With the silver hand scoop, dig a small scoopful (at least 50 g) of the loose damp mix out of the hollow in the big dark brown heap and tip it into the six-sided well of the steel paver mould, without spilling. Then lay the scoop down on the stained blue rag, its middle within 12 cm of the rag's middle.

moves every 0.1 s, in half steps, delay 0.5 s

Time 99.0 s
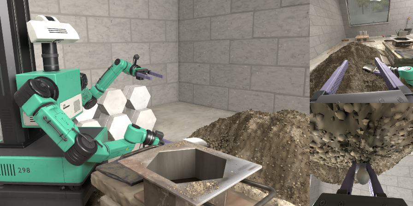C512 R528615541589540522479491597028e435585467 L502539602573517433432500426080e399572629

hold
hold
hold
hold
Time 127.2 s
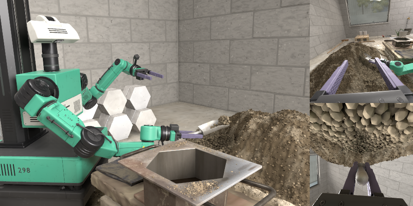C512 R550596534598509517483498599021e440581474 L502539602573517433432500426080e399572629

R496476499501500489500
hold
hold
hold
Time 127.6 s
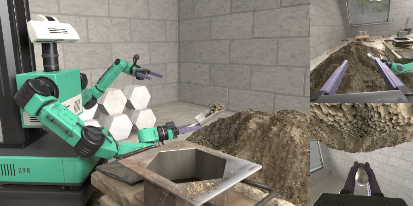C512 R547585534597484517483499598021e441579472 L502539602573517433432500426080e399572629

hold
R499496498501500498500
hold
hold
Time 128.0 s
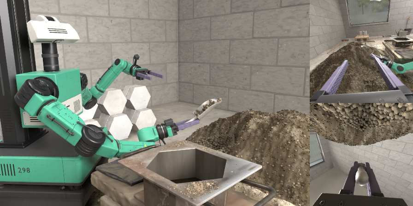C512 R546580534596476517482499598021e442578472 L502539602573517433432500426080e399572629

hold
hold
hold
hold
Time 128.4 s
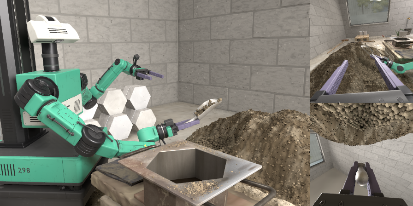C512 R546580534596476517482499598021e442578472 L502539602573517433432500426080e399572629

hold
hold
hold
hold
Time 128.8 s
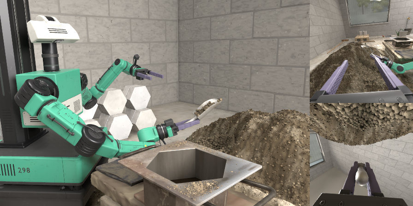C512 R546580534596476517482498598021e442578472 L502539602573517433432500426080e399572629

hold
hold
hold
hold
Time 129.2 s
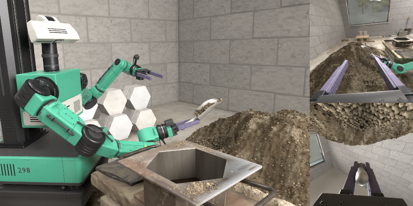C512 R546580534596476517482498598021e442578472 L502539602573517433432500426080e399572629

hold
hold
hold
hold
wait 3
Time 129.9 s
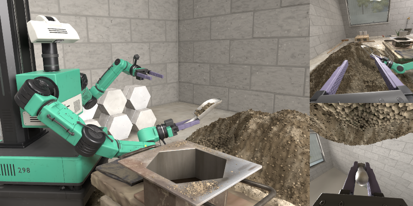C512 R546580534596476517482498598022e442578472 L502539602573517433432500426080e399572629

hold
R500490500e502490499 L500492500e500492500
R500478500e502478499 L500478500e500480500
R498462501e499466498 L498464499e500466500
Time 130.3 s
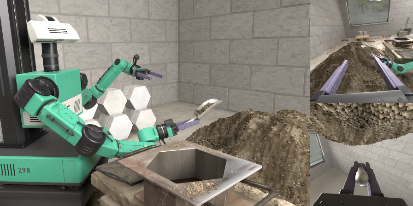C512 R546580534596476517482498598022e442578472 L502539602573517433432500426080e399572629

R498450501e499460498 L498452499e502458501
R499444498e501458496 L498446499e503454503
R499454498e499460498 L499454498e502458501
R498456499e500460500 L499458498e500460500
R498458501e500460500 L498460501e500460500
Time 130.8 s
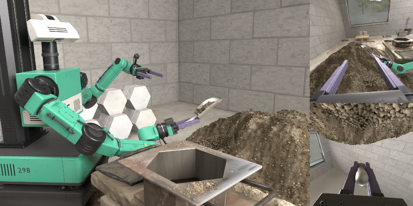C512 R546578534596476517482498598022e442576472 L502537602573517433432500426080e399570629

R500458500e500460500 L498460501e500462500
R500460500e501462502 L499462498e500462500
R498460501e500462500 L499462498e499464498
R498458499e500462500 L498460499e500462500
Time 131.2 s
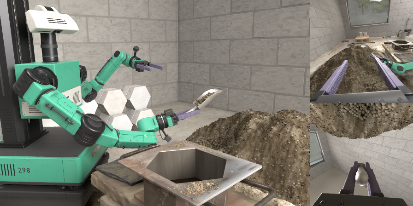C512 R546567534596476517482498598022e442567471 L502527602573517433432500426080e400561630

R499458498e500462500 L498460501e500462500
R499464498e499462502 L498464499e499464498
R498474501e499464504 L499474498e496470495
Re499480504 Le497484497
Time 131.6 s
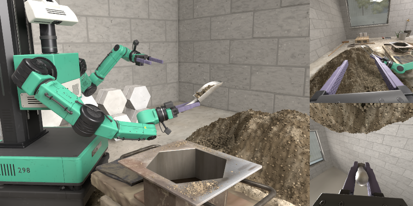C512 R546559534596476517482498598022e442559471 L502519602573517433432500426080e400552630

hold
hold
hold
R499494498
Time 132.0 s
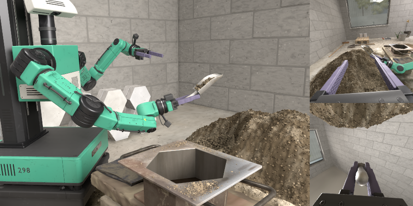C512 R546551534595476517482498598022e442551471 L502511602573517433432500426080e400544630

R499494496500500500500
R496494487501502502500
R492494473499504502500
R488492449497508505500
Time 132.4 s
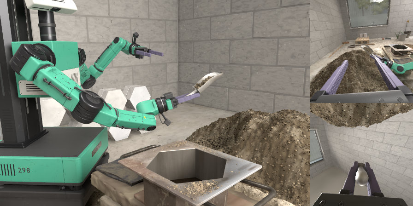C512 R546550534596476517482498598022e442548472 L502510602573517433432500426080e399542629

R484490428498514509500
R479490412499516511500
R478488400499518511500
R476486394499520513500e466500439
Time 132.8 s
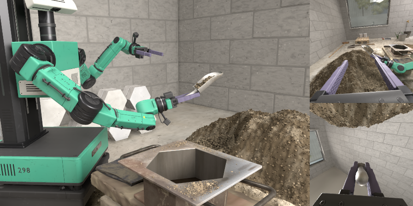C512 R546550532596477516483498599022e441549471 L502510602573517433432500426080e399542629

R476486394499520513500e468492440
R479486396498520513500e470490446
R479486396499520513500e469488451
R479488396500520515500e470484452
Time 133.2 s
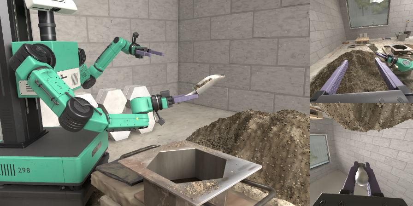C512 R542548516599486507493499600022e436552460 L502509602573517433432500426080e399542629

R479486396500520515500e472480454
R479488396502520514500e473476456
R477490396501520512500e471474456
R472494400499520511500e468472459
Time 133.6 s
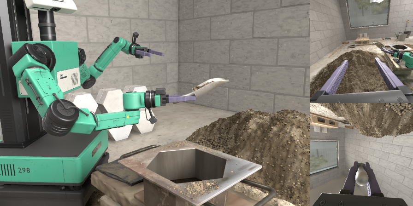C512 R537546493600498493507501600021e428551447 L502509602573517433432500426080e399542629

R468500403498520509500e464472460
R462504405500520508500
R459508406498518509500 L498498501
R457508408498518507500
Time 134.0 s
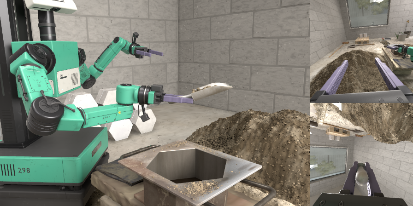C512 R532544471597510479521501598021e421546436 L502509602573517433432500426080e399542629

R457510408498518507500
R457510408498518507500
R457510408500518506500
R459510408500518506500
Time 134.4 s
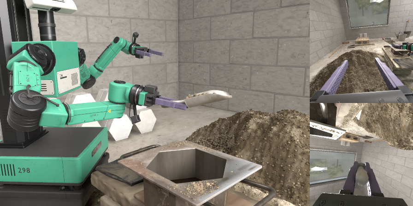C512 R525545450592518466533504594021e413539427 L502509602573517433432500426080e399542629

R460508412498518507500
R463508421498516507500
R469506434500514506500
R479502454501510504500
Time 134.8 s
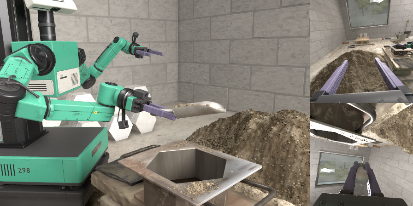C512 R516548430586523455545508589021e403530419 L502509602573517433432500426080e399542629

R488500472
R494500487498502501500
hold
hold
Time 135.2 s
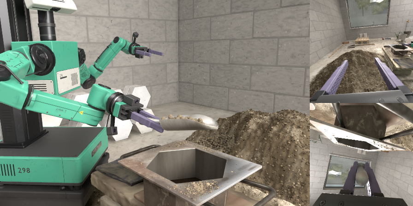C512 R507551412579528445554511583021e397517415 L502509602573517433432500426080e399542629

hold
hold
R499496502
hold
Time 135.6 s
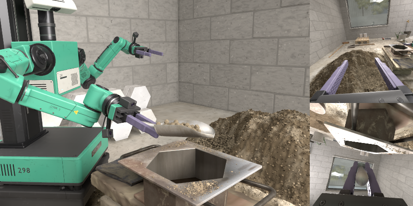C512 R505552406576529442557512581021e395512415 L502509602573517433432500426080e399542629

hold
hold
R497500497497502503500
R493502491492502509500
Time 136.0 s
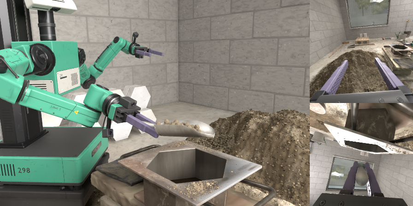C512 R505552406576529442557512581022e395512415 L502509602573517433432500426080e399542629

R489504482488502516500
R485508475482504524500
R484508471476504532500
R484504471473502537500
R487498477474500539500
